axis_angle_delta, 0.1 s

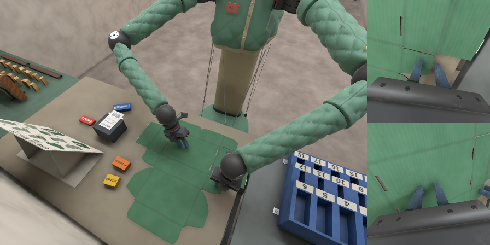R 769 -42 21, 1 37 -93, 1 93 37, 30. L 883 190 14, 0 -7 -100, 1 100 -7, 30. Base. Camera 1186 187 781, -56 -30 -77, -43 90 -3

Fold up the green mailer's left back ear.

right position: -0.1 0.0 -0.8; rotation: 0.94 0.35 0.01 0.3; gripper: 3.0
left position: -0.1 -0.8 -0.1; rotation: -0.80 0.52 0.30 0.4
base: 0.0 0.0 0.0
